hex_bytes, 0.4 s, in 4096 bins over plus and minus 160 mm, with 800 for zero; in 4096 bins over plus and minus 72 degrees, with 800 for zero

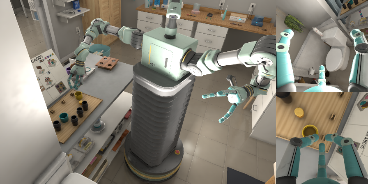R -394 811 1035, -23 87 -44, -89 0 46, 20, tips 0 -18 147, 15 9 146, -15 9 147. L 382 577 651, -93 21 -31, -25 29 93, 142, tips 0 82 147, 71 -41 147, -71 -41 147. Base. Camera 897, 3 63 78, 100 -5 0

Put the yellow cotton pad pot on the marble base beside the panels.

7F47ED815800800800DCD8008008008008008008008008008008027FC800800800000800800800800800800800800800800800800
